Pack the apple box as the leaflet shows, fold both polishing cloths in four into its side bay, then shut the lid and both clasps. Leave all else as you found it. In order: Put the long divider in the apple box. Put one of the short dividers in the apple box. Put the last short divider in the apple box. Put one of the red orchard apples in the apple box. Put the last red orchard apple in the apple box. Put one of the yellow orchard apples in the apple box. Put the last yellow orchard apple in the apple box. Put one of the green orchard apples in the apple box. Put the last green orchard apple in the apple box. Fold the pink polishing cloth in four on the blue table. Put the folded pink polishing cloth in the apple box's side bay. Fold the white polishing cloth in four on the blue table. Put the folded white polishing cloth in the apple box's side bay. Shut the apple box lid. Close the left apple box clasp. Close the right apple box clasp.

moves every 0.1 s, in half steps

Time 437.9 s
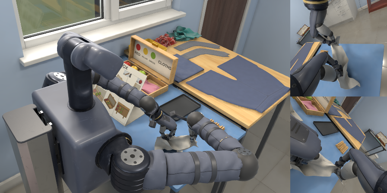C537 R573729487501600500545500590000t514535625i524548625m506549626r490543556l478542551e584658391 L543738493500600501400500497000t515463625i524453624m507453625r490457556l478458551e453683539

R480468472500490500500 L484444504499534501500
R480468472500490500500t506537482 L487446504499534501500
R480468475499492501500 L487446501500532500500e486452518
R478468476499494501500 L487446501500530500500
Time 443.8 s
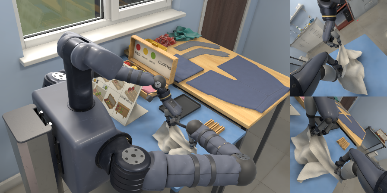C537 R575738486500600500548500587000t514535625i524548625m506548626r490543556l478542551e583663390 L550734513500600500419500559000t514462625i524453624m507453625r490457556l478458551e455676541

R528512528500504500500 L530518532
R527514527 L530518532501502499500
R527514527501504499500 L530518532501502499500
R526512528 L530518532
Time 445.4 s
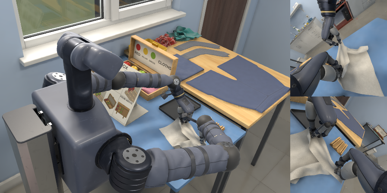C537 R591747503500600500555500584000t514535625i524548625m506548626r490543556l478542551e578669407 L569745533500600500423500563000t514462625i524453624m507453625r490457556l478458551e480680527

L499500501
hold
hold
hold
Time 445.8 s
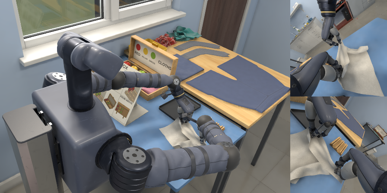C537 R591747503500600500555500584000t514535625i524548625m506548626r490543556l478542551e578669407 L569745533500600500423500563000t514462625i524453625m507453625r490457556l478458551e480680527

hold
hold
hold
hold
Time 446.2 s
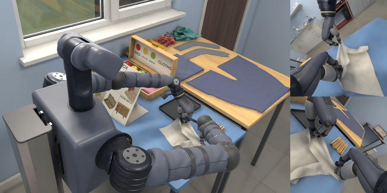C537 R591747503500600500555500584000t514535625i524548625m506548626r490543556l478542551e578669407 L569745533500600500423500563000t514462625i524453625m507453625r490457556l478458551e480680527

hold
hold
hold
hold
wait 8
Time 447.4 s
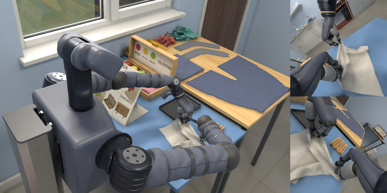C537 R591747503500600500555500584000t514535625i524548625m506548626r490543556l478542551e578669407 L569745533500600500423500563000t514462625i524453625m507453625r490457556l478458551e480680527

hold
hold
hold
hold
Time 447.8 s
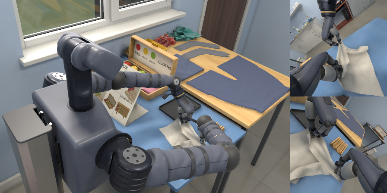C537 R591747503500600500555500584000t514535625i524548625m506548626r490543556l478542551e578669407 L569745533500600500423500563000t514462625i524453625m507453625r490457556l478458551e480680527

hold
hold
hold
hold
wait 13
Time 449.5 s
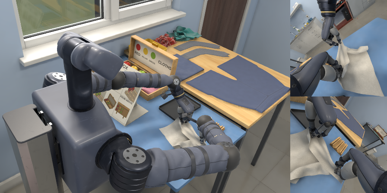C537 R591747503500600500555500584000t514535625i524548625m506548626r490543556l478542551e578669407 L569745533500600500422500563000t514462625i524453625m507453625r490457556l478458551e480680527

hold
hold
hold
hold
R493482490 L488488490500498500500
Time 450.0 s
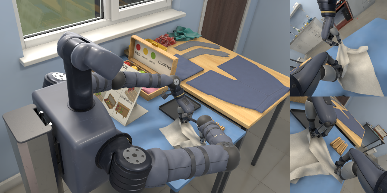C537 R591747503500600500555500584000t514535625i524548625m506548626r490543556l478542551e578669407 L569745533500600500422500563000t514462625i524453624m507453625r490457556l478458551e480680527

R484464479500498500500 L477476478
R478456476 L470470470500496500500
R478456476500498500500 L470470470
R480458478500498500500 L470472470500496500500e458482531
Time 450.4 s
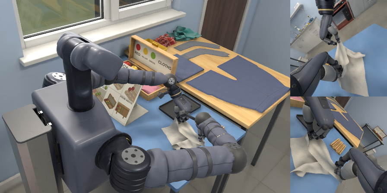C537 R586738498500600500554500584000t514535625i524548625m506548626r490543556l478542551e581664402 L563739527500600500421500561000t514462625i524453625m507453625r490457556l478458551e470679534

R481458479 L473472470500496500500
R480458478500498500500 L470472470500496500500
R480456478500496500500 L469472469
R478458476 L470470468499496501500
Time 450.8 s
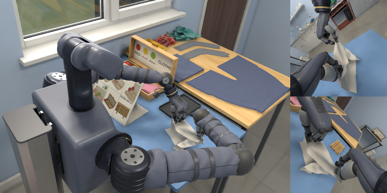C537 R582729493500600500552499585000t514535625i524548625m506548626r490543556l478542551e583659396 L557733521501600500419500559000t514462625i524453625m507453625r490457556l478458551e462676539

R477460475e507466478 L472470469
R474462472e507468475 L467472467500498500500
R470462470499498501500e505478473 L465472464500498500500
R469462466e504480472 L463472463e481486509
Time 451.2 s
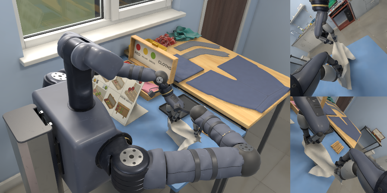C537 R576721487500600500552500586000t514535625i524548625m506548626r490543556l478542551e584653391 L550726513501600500418501557000t514462625i524453624m507453625r490457556l478458551e455672542

R468462465 L465472462500498503500e477482510
R466464463 L465472462e475480512
R468462465 L463470463500498500500
R468462465 L463472463
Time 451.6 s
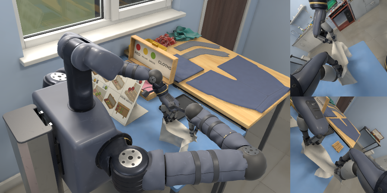C537 R569713480500600500552500586000t514535625i524548625m506548626r490543556l478542551e585649384 L543720505501600501417500556000t514462625i524453625m507453625r490457556l478458551e450668545

R466460463 L463472463
R466462463 L463472463
R468462465 L462474462499498501500
R468462465 L463474463
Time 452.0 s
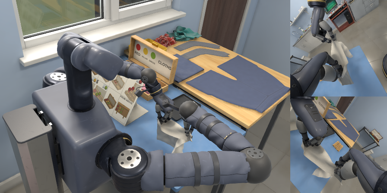C537 R562706473500600500552500586000t514535625i524548625m506548625r490543556l478542551e584645379 L536715498501600500417501555000t514462625i524453625m507453625r490457556l478458551e445666546

R470464468 L466474466501498501500
R481478479 L477484478
hold
hold
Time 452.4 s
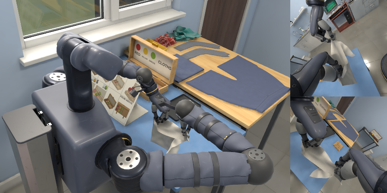C537 R558701468500600500552500586000t514536625i524549625m506548625r490543556l478542551e584642376 L532711493501600501416500555000t514462625i524453625m507453625r490457556l478458551e443664546

hold
hold
R501498499
hold
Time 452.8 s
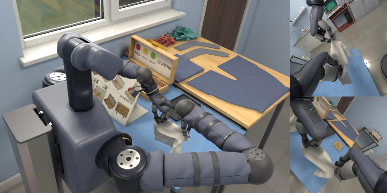C537 R558701468500600500552500586000t514536625i524549625m506548625r490543556l478542551e584642376 L532711493501600501416500555000t514462625i524453625m507453625r490457556l478458551e443664546

hold
hold
hold
hold
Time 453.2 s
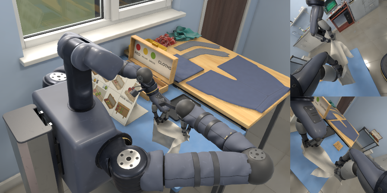C537 R558701468500600500552500586000t514536625i524549625m506548625r490543556l478542551e584642376 L532711493501600500416500555000t514462625i524453625m507453625r490457556l478458551e443664546

hold
hold
hold
hold
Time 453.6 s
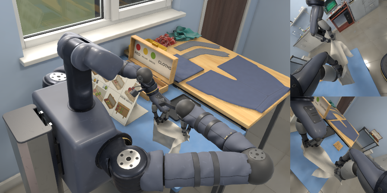C537 R558701468500600500552500586000t514536625i524549625m506548625r490543556l478542551e584642376 L532711493501600501416500555000t514462625i524453625m507453625r490457556l478458551e443664546

hold
hold
hold
hold
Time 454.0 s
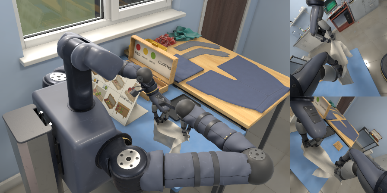C537 R558701468500600500552500586000t514536625i524549625m506548626r490543556l478542551e584642376 L532711493501600501416500555000t514462625i524453625m507453625r490457556l478458551e443664546

hold
hold
hold
hold
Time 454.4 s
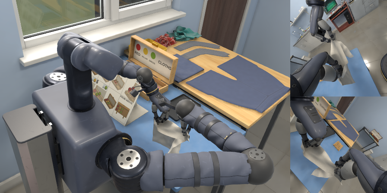C537 R558701468500600500552500586000t514536625i524549625m506548626r490543556l478542551e584642376 L532711493501600501416500555000t514462625i524453625m507453625r490457556l478458551e443664546

hold
hold
hold
hold
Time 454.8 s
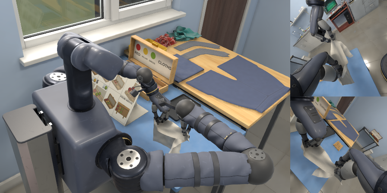C537 R558701468500600500552500586000t514536625i524549625m506548626r490543556l478542551e584642376 L532711493501600501416500555000t514462625i524453625m507453625r490457556l478458551e443664546

hold
hold
hold
hold
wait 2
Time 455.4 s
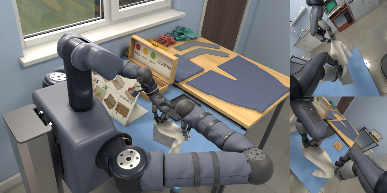C537 R558701468500600500552500586000t514536625i524549625m506548626r490543556l478542551e584642376 L532711493501600501416500555000t514462625i524453625m507453625r490457556l478458551e443664546

hold
hold
hold
hold
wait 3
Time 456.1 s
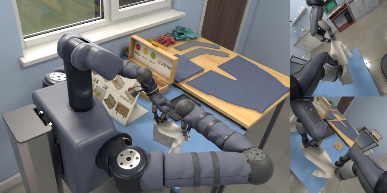C537 R558701468500600500552500586000t514536625i524549625m506548626r490543556l478542551e584642376 L532711493501600501416500555000t514462625i524453625m507453625r490457556l478458551e443664546

hold
hold
hold
hold
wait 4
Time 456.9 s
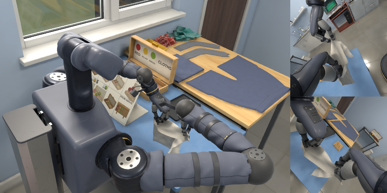C537 R558701468500600500552500586000t514536625i524549625m506548626r490543556l478542551e584642376 L532711493501600501416500555000t514462625i524453625m507453625r490457556l478458551e443664546

R523502490500498500500 L520502490
R546508477500494500500 L544500476e550498492
R557510470500494500500 L555500471e566494486
R558512469500494500500 L557500470
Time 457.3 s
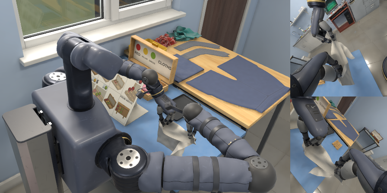C537 R565702464500600500549500587000t514536625i524548625m506548626r490543556l478542551e584644368 L539711489500600500416500555000t514462625i524453625m507453625r490457556l478458551e452664545

R555510471500494500500 L554498470
R553508475500494500500 L551496472
R552510474500492500500 L552498471
R555510471500492500500 L554498470
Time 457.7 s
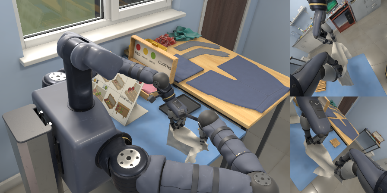C537 R576704459500600499545500589000t514536625i524548625m506548626r490543556l478542551e582646358 L550711483500600501416500555000t514462625i524453625m507453625r490457556l478458551e464664540

R554510470500494500500e489502461 L554498470
R551512473500494500500e490500466 L552498471e549498474
R546514477500494500500 L546500474e546494474
R539518480500494500500 L541504479
